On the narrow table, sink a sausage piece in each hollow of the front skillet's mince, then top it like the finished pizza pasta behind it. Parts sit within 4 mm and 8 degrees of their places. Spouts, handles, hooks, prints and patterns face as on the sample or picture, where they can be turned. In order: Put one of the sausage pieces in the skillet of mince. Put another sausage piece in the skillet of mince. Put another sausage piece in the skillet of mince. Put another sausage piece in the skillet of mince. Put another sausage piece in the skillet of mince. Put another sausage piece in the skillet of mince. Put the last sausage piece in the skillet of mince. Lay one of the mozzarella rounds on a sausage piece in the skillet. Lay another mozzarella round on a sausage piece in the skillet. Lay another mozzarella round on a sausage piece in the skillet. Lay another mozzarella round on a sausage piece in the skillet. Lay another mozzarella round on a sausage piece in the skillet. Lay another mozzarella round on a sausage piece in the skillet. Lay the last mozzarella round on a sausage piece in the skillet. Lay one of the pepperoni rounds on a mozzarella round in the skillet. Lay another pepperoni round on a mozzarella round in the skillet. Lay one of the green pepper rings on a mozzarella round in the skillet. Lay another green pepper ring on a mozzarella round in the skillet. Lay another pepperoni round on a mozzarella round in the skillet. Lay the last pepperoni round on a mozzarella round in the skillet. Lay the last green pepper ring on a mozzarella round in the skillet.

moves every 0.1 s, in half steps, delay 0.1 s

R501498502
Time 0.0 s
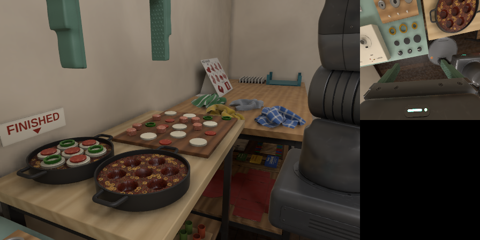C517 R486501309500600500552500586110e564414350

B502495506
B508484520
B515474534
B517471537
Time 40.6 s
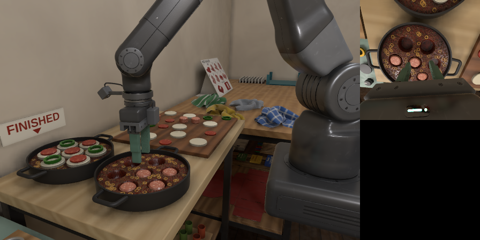C517 R476561388500600500522500598049e528426376

R527500599
R527498599
R527498599
R525498599
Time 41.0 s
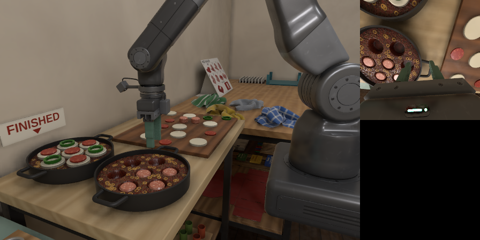C517 R482561410500600500522500598049e529426388

R525500599
R526500598
R526498598
R526498598
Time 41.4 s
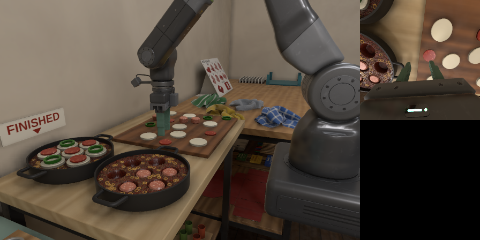C517 R488561432500600500522500598049e530428400

R526500598
R526500598
R526498598
R526498598
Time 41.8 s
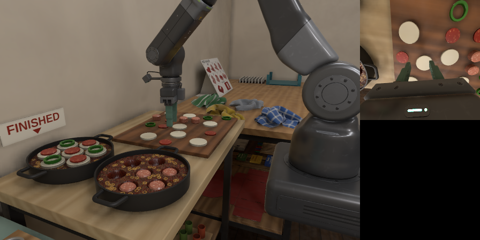C517 R493561455500600500522500598049e532431412

R526498598
R526500598
R526500595
R523504585
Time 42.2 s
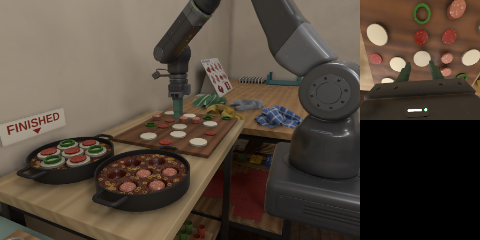C517 R499561477500600500522500598049e533436424

R519508573
R514514551
R509516529
R505508512
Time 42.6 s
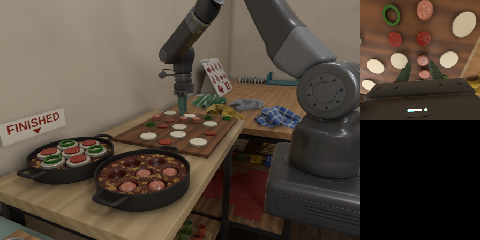C517 R503564491500600500522500598049e534441433

hold
R500498497
hold
hold
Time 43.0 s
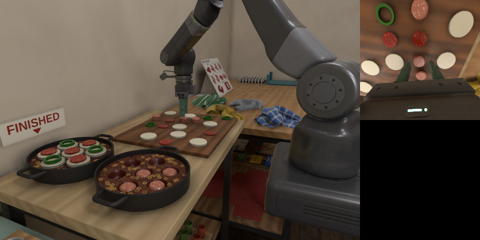C517 R503565492500600500522500598049e533441433

hold
R499498496
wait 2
R502498496
hold
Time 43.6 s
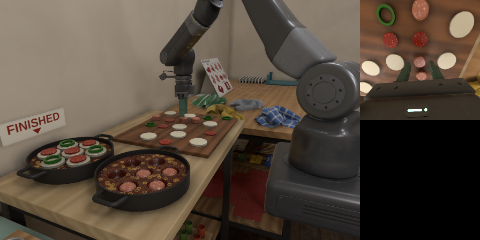C517 R503565492500600500522500598049e533441433

hold
R500508497500500500497
R503516497500500500496
R503518497
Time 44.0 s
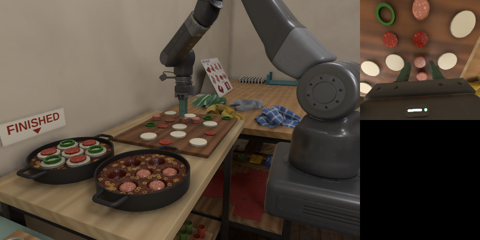C517 R503567492500600500522500598049e533442433

R503512497
R500506497
R500500497500500500497
hold
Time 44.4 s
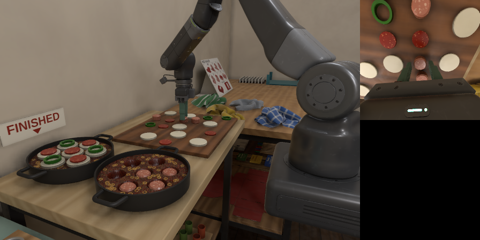C517 R503569492500600500522500598042e532443434

R500498497500500500497
hold
R502498499500500500497
R502498499
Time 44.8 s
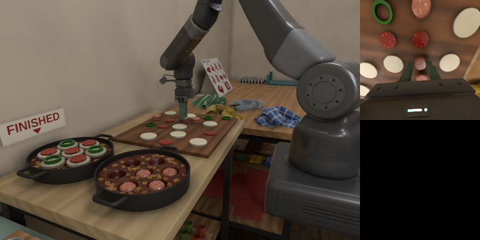C517 R503569492500600500522500598036e532443434

R502498499500500500497
R500498497
hold
hold
hold
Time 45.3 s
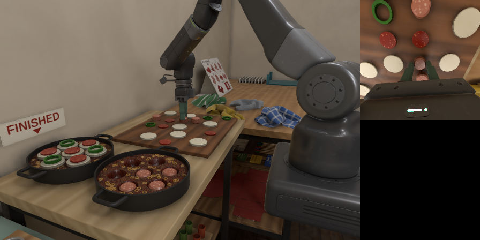C517 R503569492500600500522500598034e532443434

R502482499
R501466494
R494452477
R485448453
R476462427
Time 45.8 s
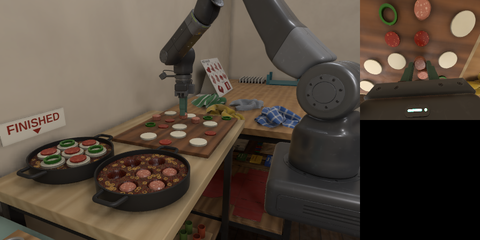C517 R502561489500600500522500598034e535437428

R469478409
R465490402
R466496399
R466498399
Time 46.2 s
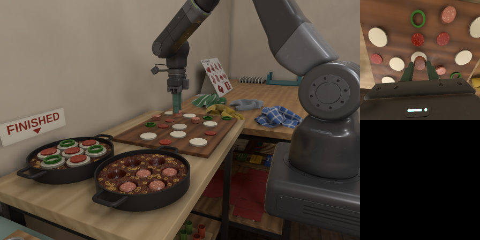C517 R494557469500600500522500598034e533432415

R466498399
R466498399
R464500400
R464498400
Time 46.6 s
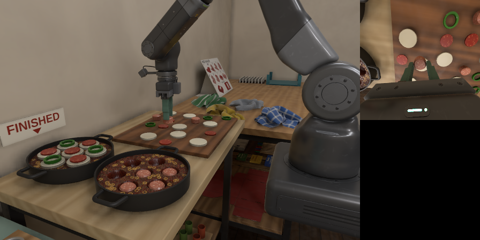C517 R486557447500600500522500598034e531429403

R466498399
R467498400
R467500400
R465498402
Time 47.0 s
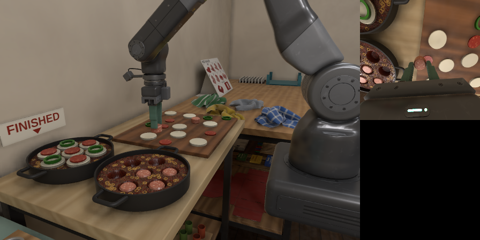C517 R478557424500600500522500598034e528427391

R465498402
R467498400
R467498400
R465498402
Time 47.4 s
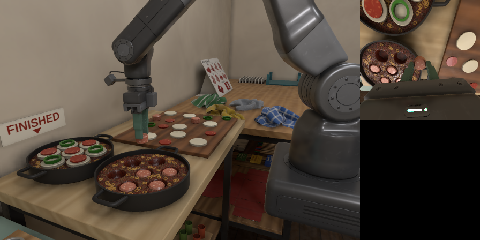C517 R470557402500600500522500598034e526428380

R467502403
R471508412
R474512425
R483518452
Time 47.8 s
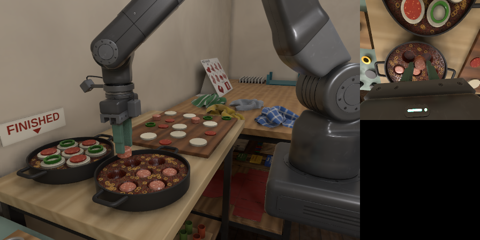C517 R463558382500600500522500598034e522430370

R491520474
R498512488
hold
hold
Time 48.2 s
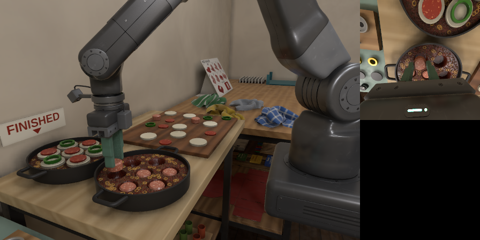C517 R461562376500600500522500598034e520432368

hold
hold
hold
R504498505
hold
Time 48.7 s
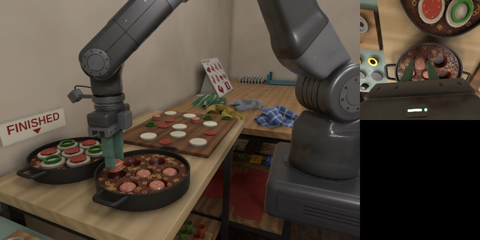C517 R461562376500600500522500598034e520432368

hold
hold
R504516502
R504534502
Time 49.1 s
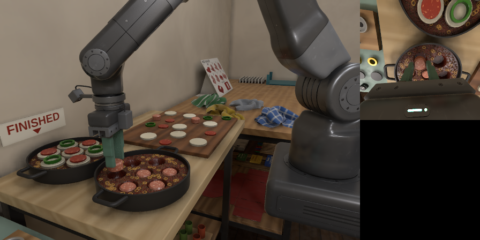C517 R461563376500600500522500598034e519433368

R503534500
R502524499500500500508
R503512500
hold
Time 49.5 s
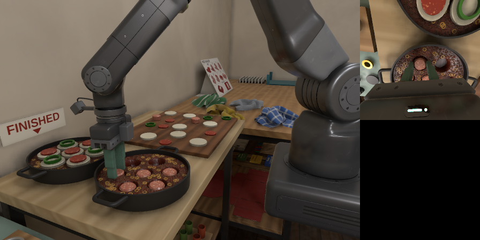C517 R461569376500600500522500598034e515436368

hold
hold
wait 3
R503482500
R504468505500500500507
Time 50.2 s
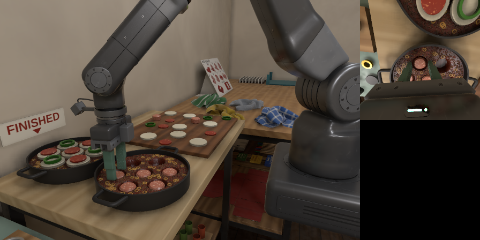C517 R461569376500600500522500598042e516435368

R516464528
R527468555
R538478578
R547490591
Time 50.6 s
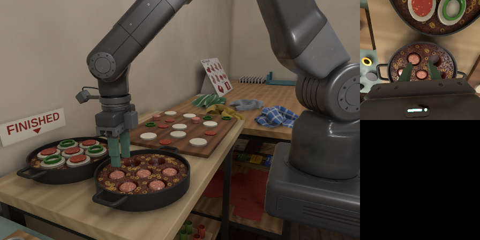C517 R465562385500600500522500598045e522430374

R548496595
R548498595
R548500595
R548500595
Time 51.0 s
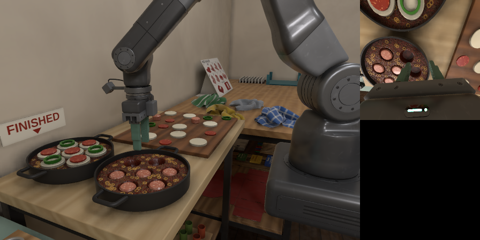C517 R475561406500600499522501598049e526428385

R546498594
R546498594
R549500594
R549500594
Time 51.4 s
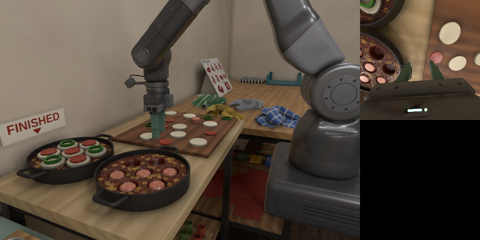C517 R485561427500600499522501598049e530428397

R546498594
R546498594
R546500594
R546500594
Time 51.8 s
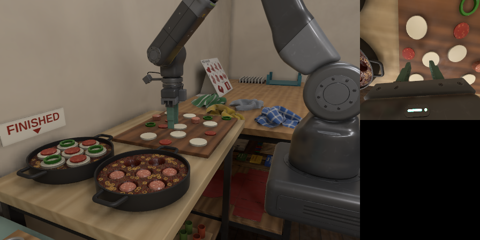C517 R496561448500600499522501598049e533429409

R546498594
R547498591
R547500591
R547500591
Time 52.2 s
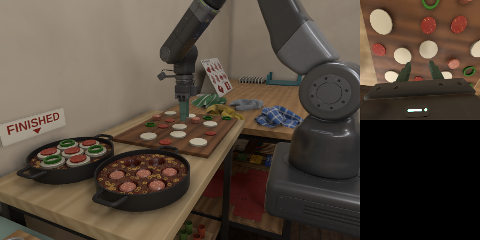C517 R506561469500600499522501598049e537432421

R540504583
R534506570
R525512549
R516514528
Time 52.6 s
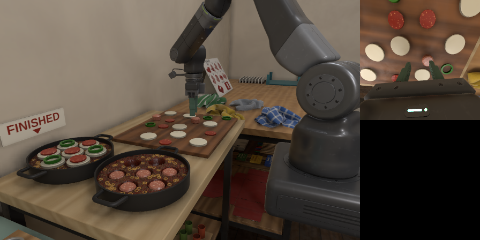C517 R514563487500600499522501598049e540436431

R509510511
hold
hold
hold
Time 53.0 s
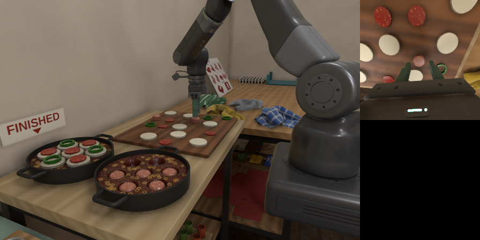C517 R516565490500600500522500598049e540437432

hold
hold
R499498496
R498498494
hold
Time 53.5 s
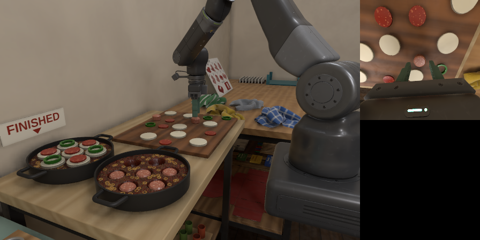C517 R515565489500600500522500598049e540437432

hold
hold
R502508499501500502497
R502518499501500502496
R503520497
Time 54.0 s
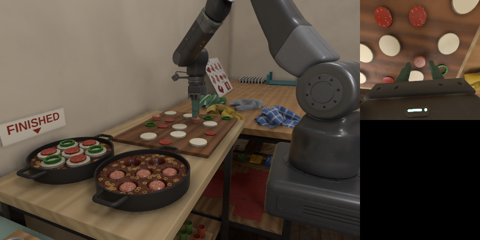C517 R515567489500600500522500598049e539438433

R503514497
hold
R500500497
R500498497500500500497
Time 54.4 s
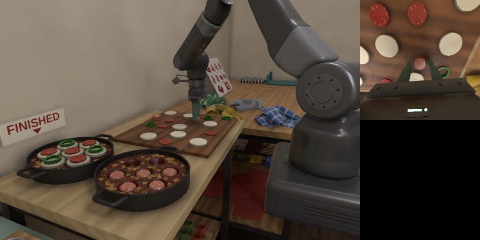C517 R516569489500600500522500598045e538439434

hold
R500498497500500500497
hold
R502498499500500500497
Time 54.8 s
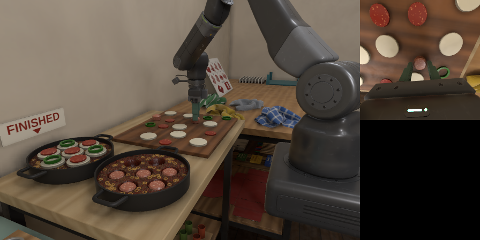C517 R516569489500600500522500598039e538439434

R502498499
R500498497500500500497
R500498497
hold
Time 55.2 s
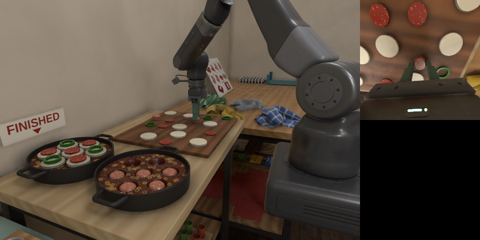C517 R516569489500600500522500598034e538439434

hold
R500482497
R499464493
R494452474
R486450452
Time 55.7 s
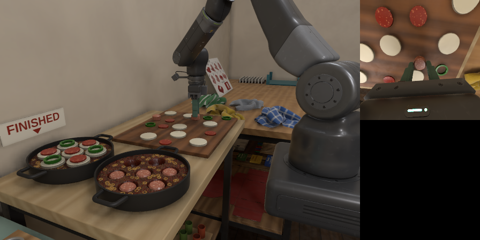C517 R515563487500600500522500598034e540435430

R477462425
R471480405
R469492396
R467496395
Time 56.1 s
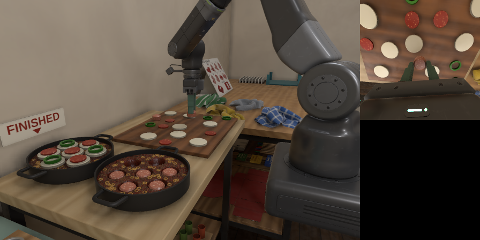C517 R509557468500600500522500598034e540428416

R467498395
R467498395
R469498396
R469498396
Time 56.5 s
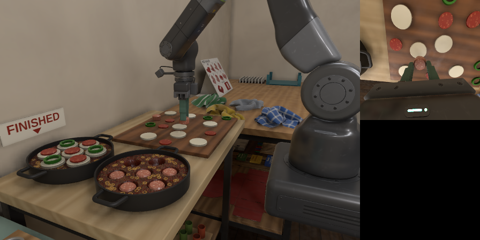C517 R501557445500600500522500598034e539425403

R467498397
R467500397
R469500396
R467498395
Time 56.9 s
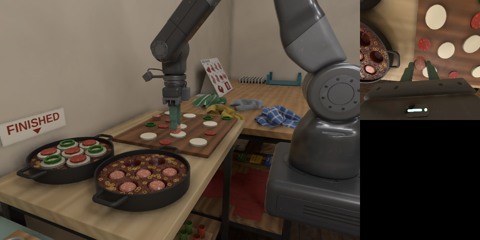C517 R494557422500600500522500598034e537423391

R466498396
R467500400
R472506409
R475512422
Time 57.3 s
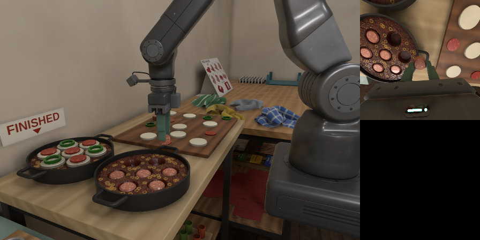C517 R486558400500600500522500598034e535423380

R482520447
R491522471
R497514487
hold
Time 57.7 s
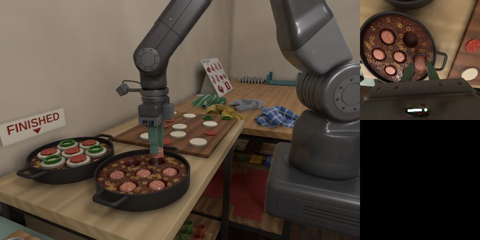C517 R484562392500600500522500598034e531425376

hold
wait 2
R501498502
R503498503
R503500503
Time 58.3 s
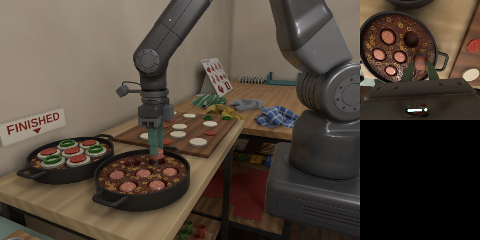C517 R484562392500600500522500598034e531425377

hold
hold
hold
R501514502
R500530500
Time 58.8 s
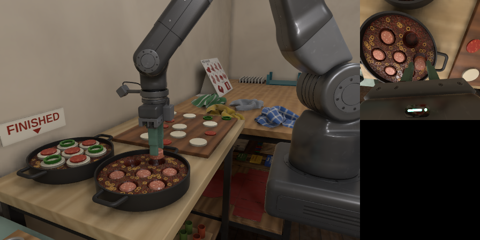C517 R484562393500600500522500598034e529426377

R500532500
R503524500500500500508
R503512500
hold
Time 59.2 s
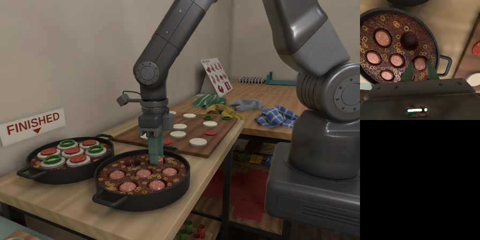C517 R484569393500600500522500598034e524429377

hold
hold
hold
hold
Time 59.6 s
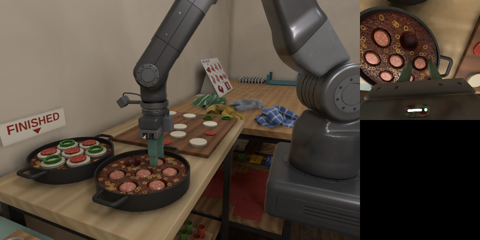C517 R483569393500600500522500598042e524429377

hold
R503484500
R502468506500500500507
R499464530
R496468558
R494480580
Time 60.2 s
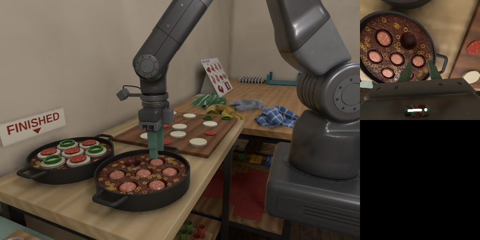C517 R483563397500600500522500598049e530426380

R492492594
R492498600
R493498602
R492498603
